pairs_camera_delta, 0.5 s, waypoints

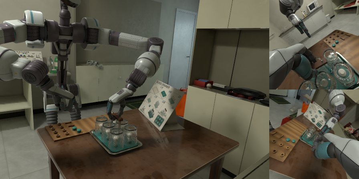R -349 128 950, -7 97 24, 84 -7 54, 0, tips 44 96 117, 40 136 150, 7 50 80. L -105 151 1094, -8 96 26, 82 -8 56, 18, tips 22 -39 153, 33 -77 154, 10 -77 154. Base. Camera 572, 7 -97 -24

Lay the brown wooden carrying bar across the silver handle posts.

R: position x=+0 y=+0 z=+0 thumb thumb_x=+0 thumb_y=+0 thumb_z=+0 index index_x=+0 index_y=+0 index_z=+0 middle middle_x=+0 middle_y=+0 middle_z=+0 | L: position x=+3 y=+2 z=-7 rotation rx=-0.2 ry=+0.0 rz=-0.2 grip=-15 thumb thumb_x=+2 thumb_y=-28 thumb_z=-10 index index_x=-2 index_y=+12 index_z=-4 middle middle_x=-1 middle_y=+13 middle_z=-6 | base forward=+0 left=+0 turn_left=+0.0
